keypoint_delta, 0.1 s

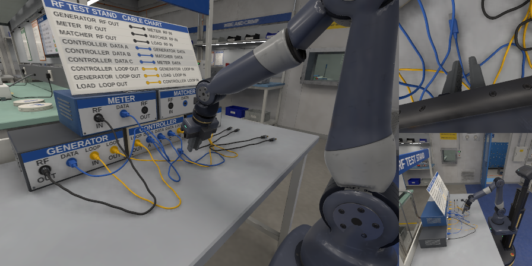R -16 267 621, -23 91 35, 83 -1 56, 15. Base. Camera 319, 1 33 94, 100 -2 0

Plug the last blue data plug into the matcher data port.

R488515486505500504508500500
